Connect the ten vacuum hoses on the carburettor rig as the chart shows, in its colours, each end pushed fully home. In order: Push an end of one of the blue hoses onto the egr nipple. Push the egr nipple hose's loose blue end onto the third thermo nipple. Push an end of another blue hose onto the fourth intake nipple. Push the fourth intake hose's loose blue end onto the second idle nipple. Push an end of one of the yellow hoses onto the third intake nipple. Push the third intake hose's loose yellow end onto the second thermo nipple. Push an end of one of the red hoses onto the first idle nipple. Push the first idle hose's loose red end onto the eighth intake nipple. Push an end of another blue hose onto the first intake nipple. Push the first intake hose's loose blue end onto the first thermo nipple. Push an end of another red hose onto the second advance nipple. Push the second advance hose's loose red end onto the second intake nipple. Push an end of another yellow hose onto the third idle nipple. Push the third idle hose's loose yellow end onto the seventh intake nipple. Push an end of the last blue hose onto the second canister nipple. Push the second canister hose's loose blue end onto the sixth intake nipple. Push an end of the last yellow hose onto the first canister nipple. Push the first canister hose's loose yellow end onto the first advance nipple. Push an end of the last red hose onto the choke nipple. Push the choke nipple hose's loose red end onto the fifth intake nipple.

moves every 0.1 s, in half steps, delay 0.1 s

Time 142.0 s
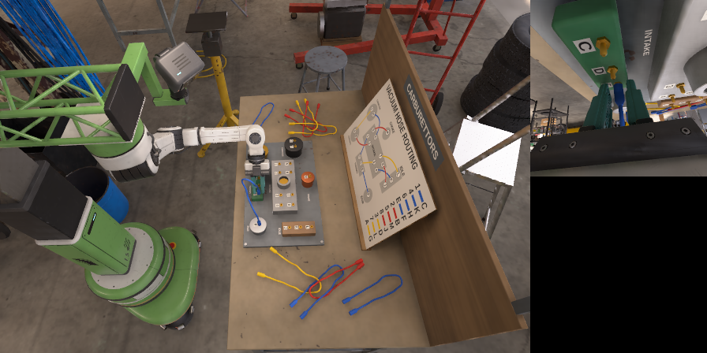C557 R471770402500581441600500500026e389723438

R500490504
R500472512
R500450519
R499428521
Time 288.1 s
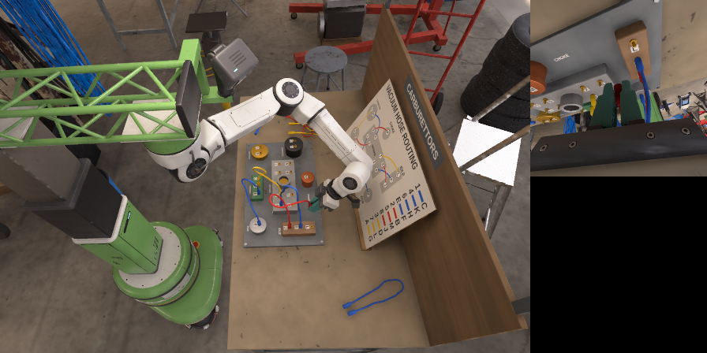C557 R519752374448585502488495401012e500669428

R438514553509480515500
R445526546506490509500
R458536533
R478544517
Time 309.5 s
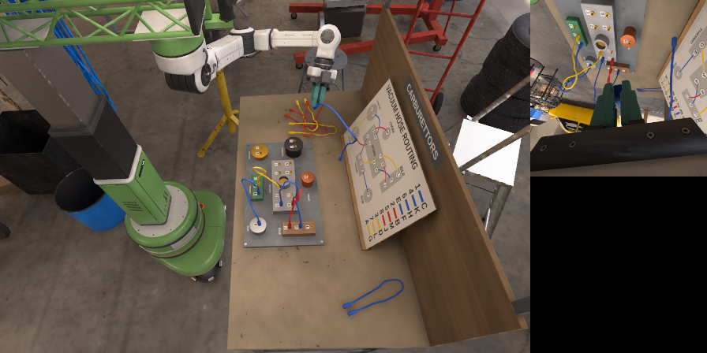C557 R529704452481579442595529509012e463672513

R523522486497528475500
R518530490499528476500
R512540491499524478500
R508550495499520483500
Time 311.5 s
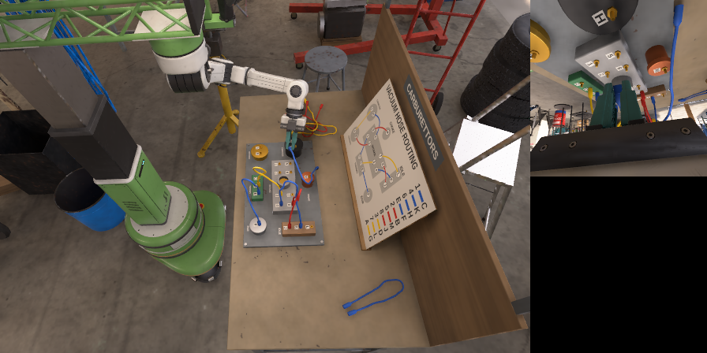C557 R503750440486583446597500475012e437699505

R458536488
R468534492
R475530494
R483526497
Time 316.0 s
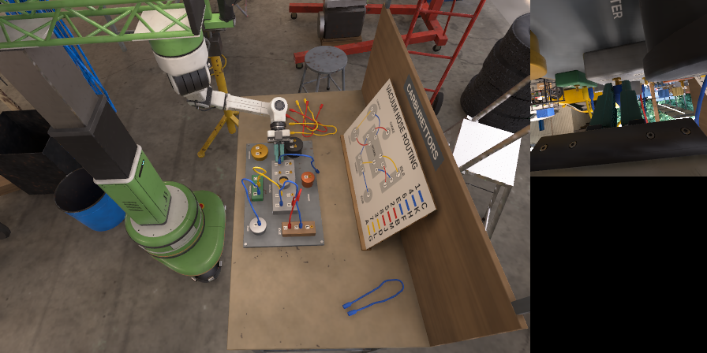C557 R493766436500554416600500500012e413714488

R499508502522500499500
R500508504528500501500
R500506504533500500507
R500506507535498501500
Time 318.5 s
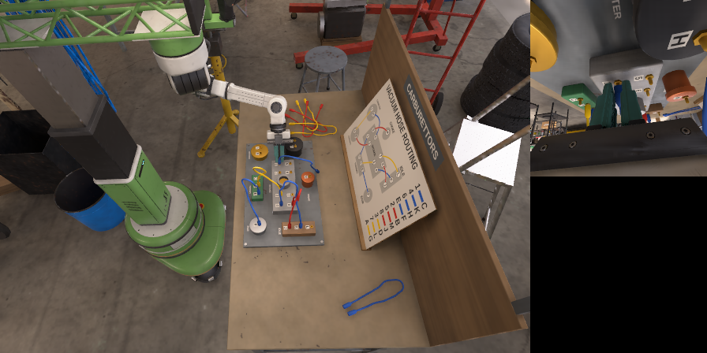C557 R493767437500582443600500500012e416707497

R501504503500500500500
hold
hold
R501506503
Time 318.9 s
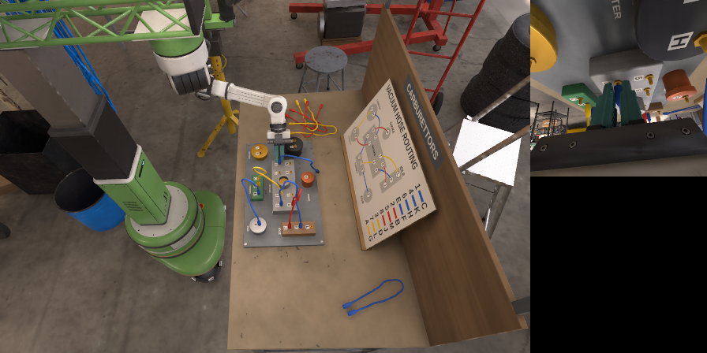C557 R493767437500581442600500500012e416707497

R501508503
R501512503
R501518503
R499522502
R499526502
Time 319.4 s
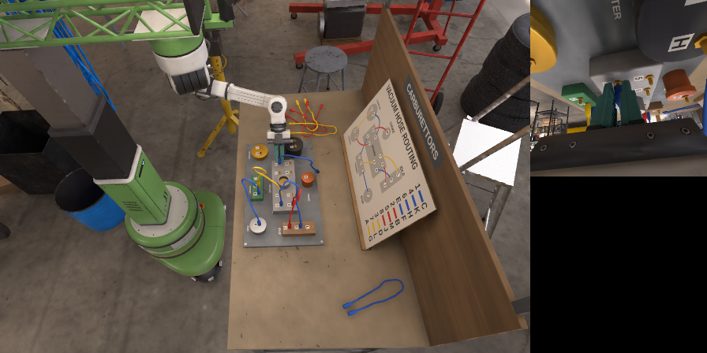C557 R493767437500581441600500500012e416707496

R499530502
hold
hold
R499510502
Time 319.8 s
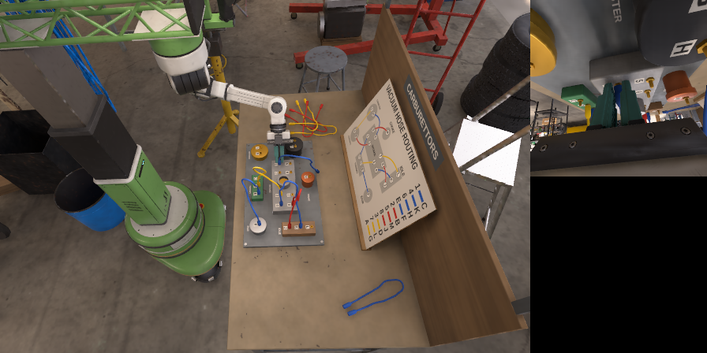C557 R493768438500580440600500500012e415708496

R499500502
R499498502
hold
hold
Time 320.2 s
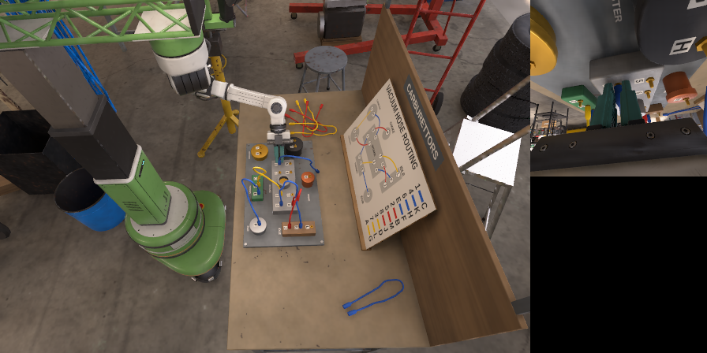C557 R493768438500582442600500500012e416707496

hold
R500498500500500500514
hold
hold
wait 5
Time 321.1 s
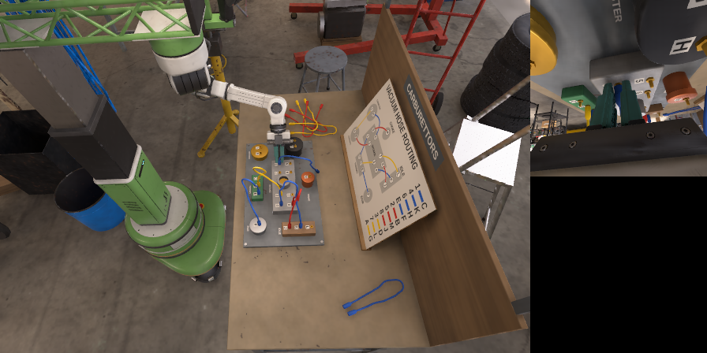C557 R493768438500582442600500500017e416707496

hold
hold
hold
R500486507
R499464516500500500504
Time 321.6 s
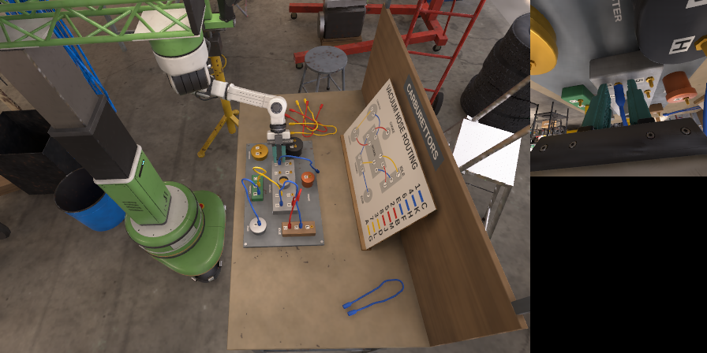C557 R493767438500582442600500500026e416707497

R502442520500502500500
R509426520501504498500
R520420513506512494500
R530422505511520490500
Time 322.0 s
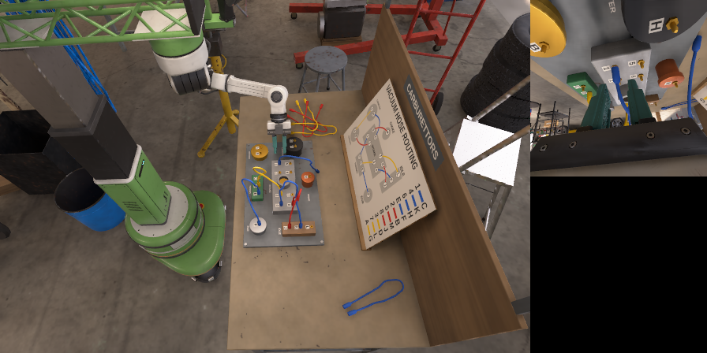C557 R495754442500582443600499498030e416703501

R545438495515528488500
R559458492515530488500
R570476490515532488500
R575488490515532488500e606470507
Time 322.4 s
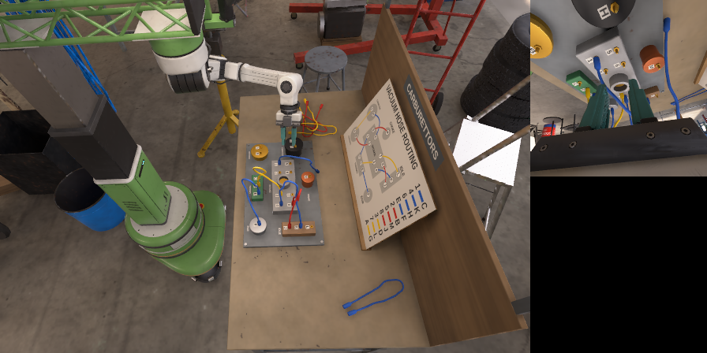C557 R505743441496588452597492478030e432696507

R576498488515532488500e603470501
R576502488514532490500e601472492
R574508487514532490500e597476485
R573516489514532490500e589478478
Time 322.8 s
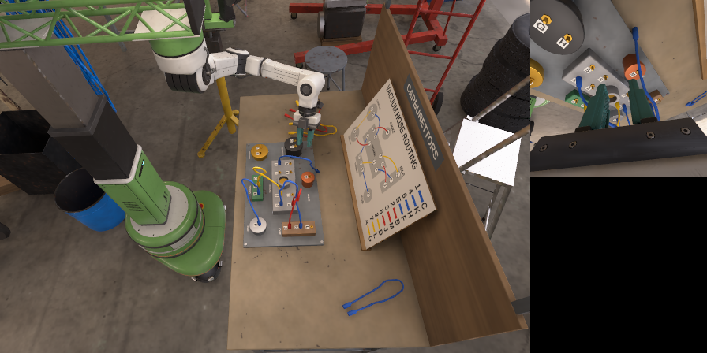C557 R521742438493593463588488454030e454690507

R564532493512534491500e579484471
R554546493511534493500
R539562494510530495500
R525572494510526495500
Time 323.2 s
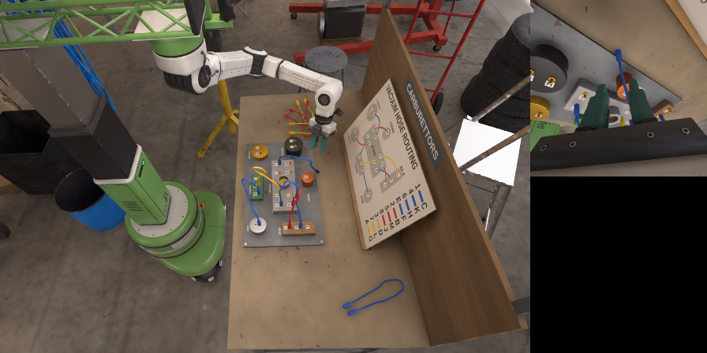C557 R534750437490596473573489433030e472687501

R510572492507516497500
R500562488504506498500
R497540493
hold
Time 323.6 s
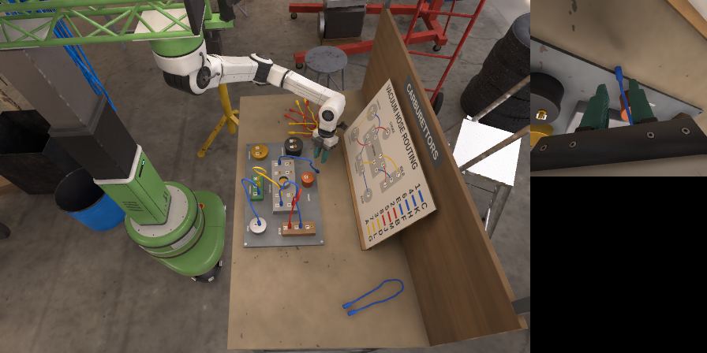C557 R536764435489597478566491425030e477691495

R498500499500500500500
R498498499
hold
R499506497
R497530493504498500500
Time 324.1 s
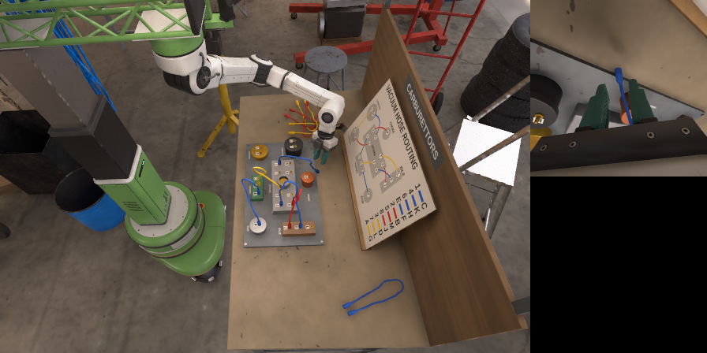C557 R536765435489597479566491425030e476692494

R496550488507496500500e511512483
R494556487507496500500
R495548490
R495538492503498499500
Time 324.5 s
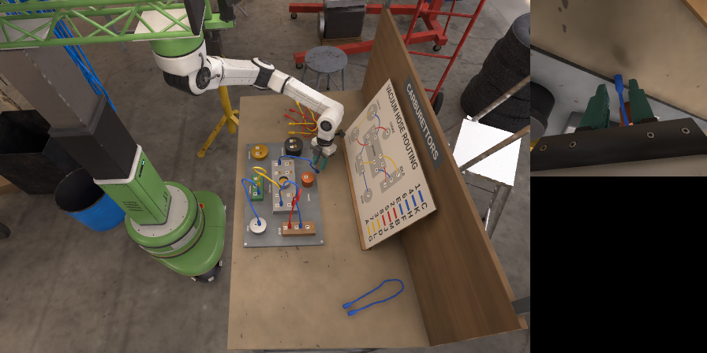C557 R535774433490598482567494426030e478694491

R498526496
R499514497500500500500
R500508500500500500470
hold
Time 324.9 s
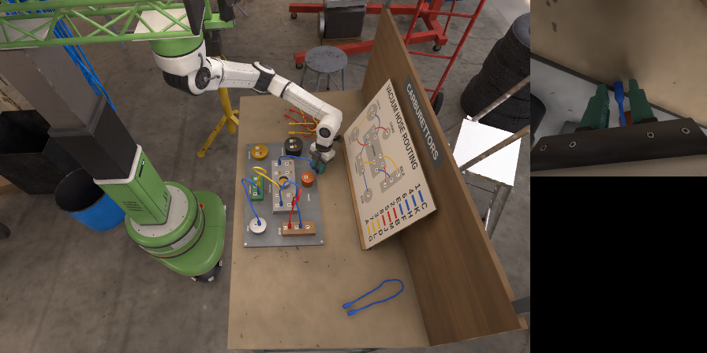C557 R535779432490598483568495427030e478697489

hold
hold
hold
R500504496
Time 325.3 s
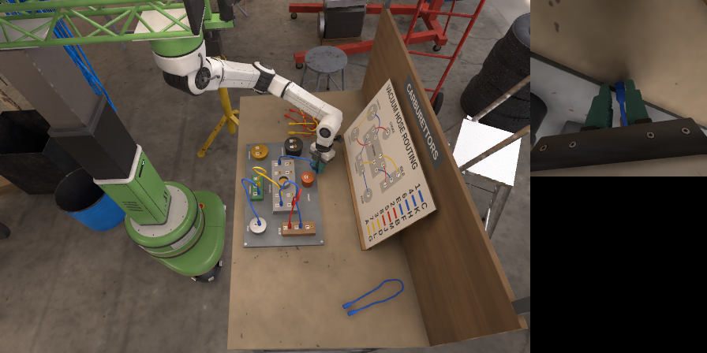C557 R535779432489598484568496427017e478697489

hold
hold
hold
R500484496
R499456497
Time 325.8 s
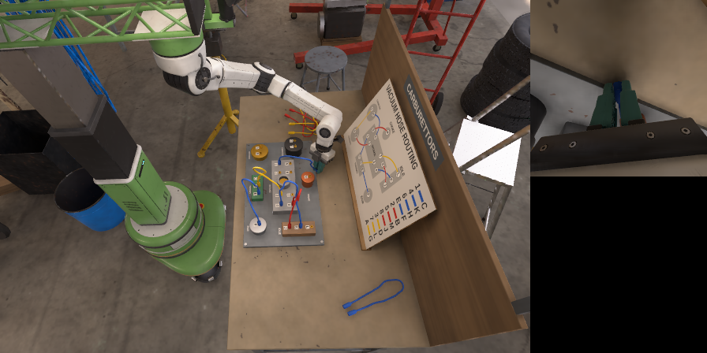C557 R535779432489598484568495427012e478697489

R494426499497496501500
R485408498494490501500
R471398498490482501500e469472542
R458398502486476503500e454476547
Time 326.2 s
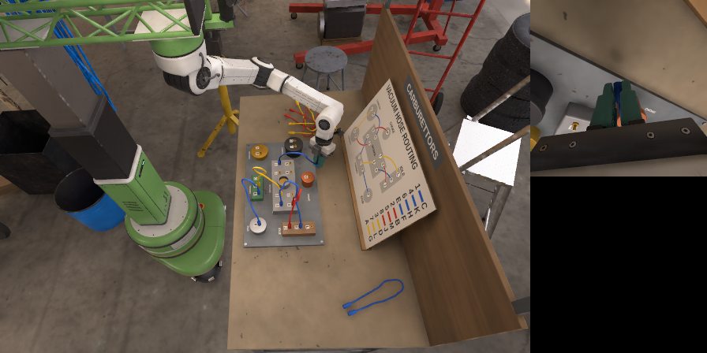C557 R533766431490598481570493429012e476693494

R442414518485474505500
R425438538485474505500
R416462556484474507500
R412480565484474507500
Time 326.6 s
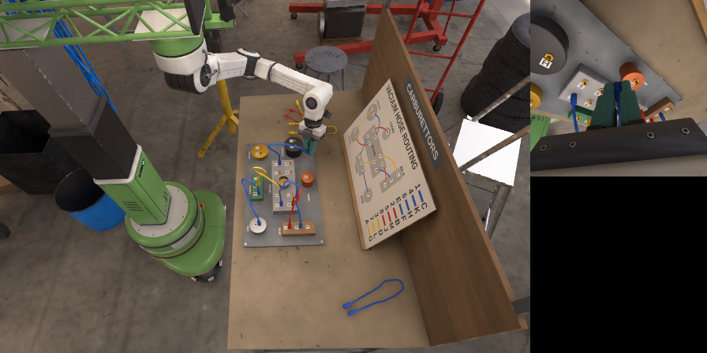C557 R522748435493595470582488444012e461690505

R411492567485476509500
R408496565485476509500
R403498543485476509500
R398498512485476509500e368504488
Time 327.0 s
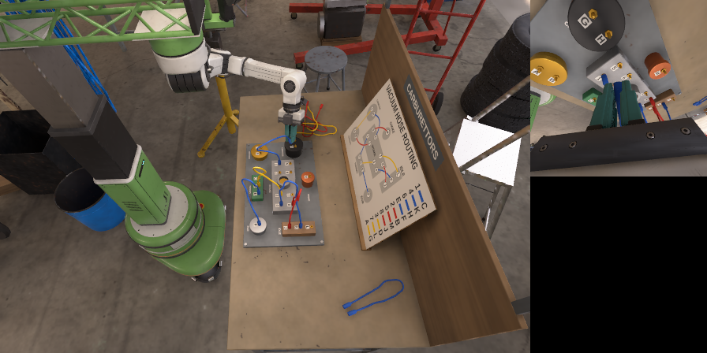C557 R503745449495591459592487462012e432691510

R410500467484476511500e394512477
R427500428484476511500
R444500401484478511500
R452504392483478513500
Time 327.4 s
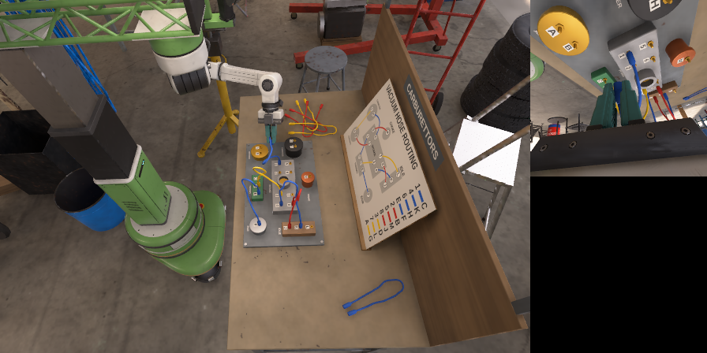C557 R484745444498585448598490481012e409694505

R455518401483478513500
R455538420484480511500
R465558450489486507500
R476572478494492506500e471518470
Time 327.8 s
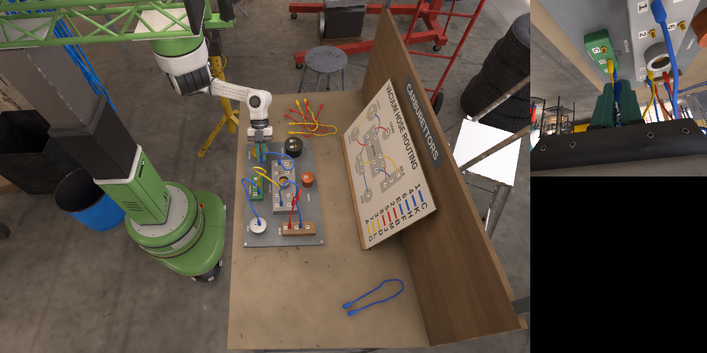C557 R474749424500578438600498497012e400701497

R488568497e485514479
R494558501e495512485
R499536502
R500516500
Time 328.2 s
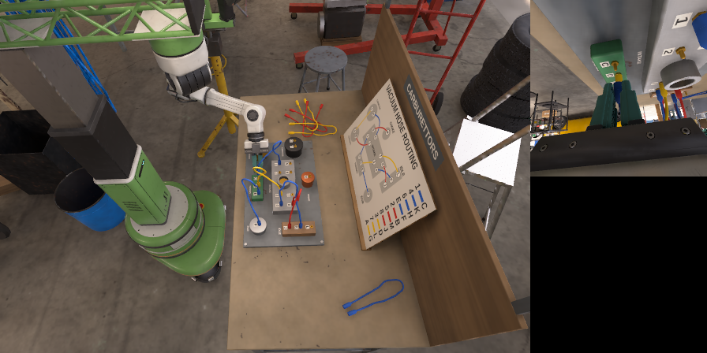C557 R471763421500577436600500501012e396705492

R500502500
hold
hold
hold
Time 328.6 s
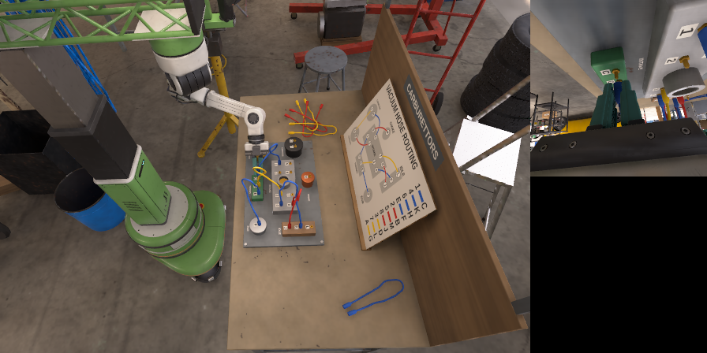C557 R471765421500577436600500501012e396705491

R500500500498500499500
R500504500
R500508500496500500500
R500512500
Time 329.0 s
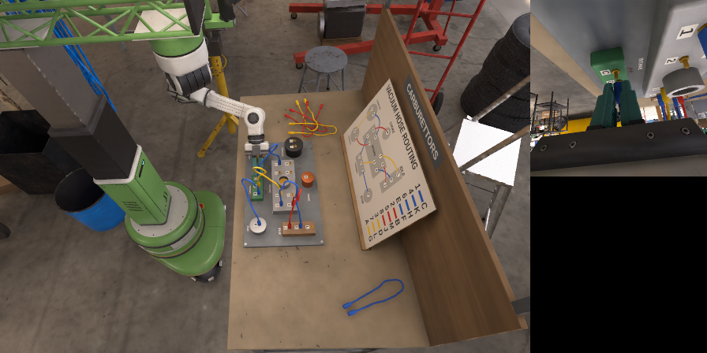C557 R471765421501576435600500501012e396705491

R500512500
R500510500
R500510500
hold
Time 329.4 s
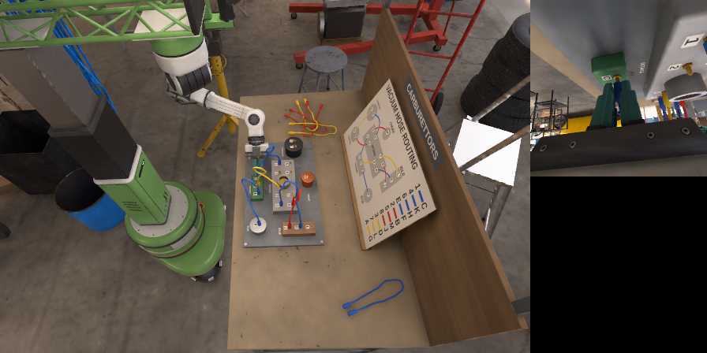C557 R471768421500575434600500500012e396706491

hold
hold
R502508501
R502512501
R503516499
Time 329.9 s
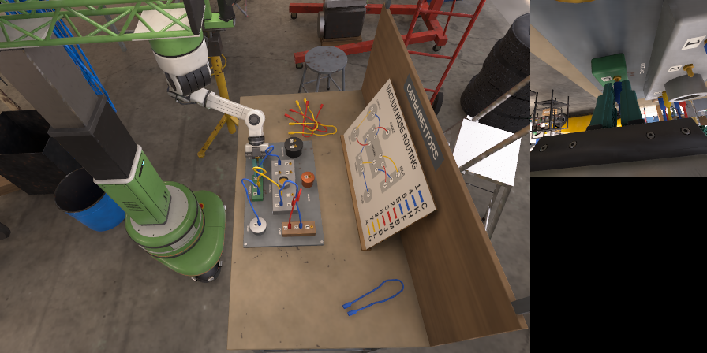C557 R471768421500575433600500500012e396706491

R503522499
R503526499
R503530499
R503530499
